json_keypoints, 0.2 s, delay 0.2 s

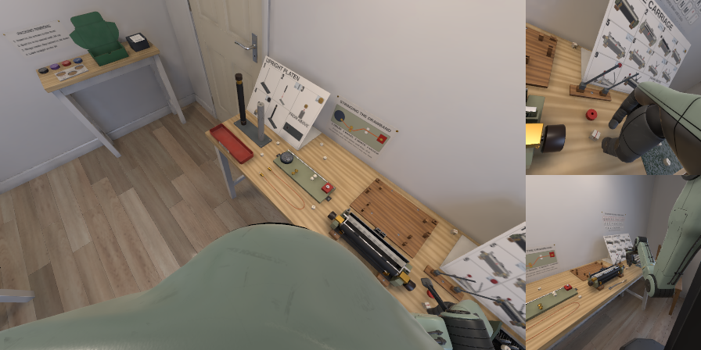R 160 -530 54, 1 -4 -100, 25 -97 4, 9, tips 20 36 148, 21 74 150, 8 53 89, -13 49 79. Base. Camera 99 10 801, 54 8 -84, 15 -99 0
{"arm": {"points": [159.0, -525.3, 173.7, 156.3, -515.8, 53.3, 163.5, -543.6, 54.4], "thumb": [19.6, 35.6, 148.1], "index": [21.1, 73.9, 149.6], "middle": [8.4, 52.8, 88.6], "ring": [-13.4, 48.7, 78.8]}, "base": [0.0, 0.0, 0.000]}

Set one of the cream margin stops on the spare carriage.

{"arm": {"points": [172.6, -520.6, 142.7, 170.9, -509.4, 22.2, 175.7, -540.5, 23.4], "thumb": [19.6, 34.6, 149.1], "index": [20.1, 77.9, 150.6], "middle": [7.4, 52.8, 89.6], "ring": [-13.3, 48.1, 79.2]}, "base": [0.1, 0.0, 0.000]}
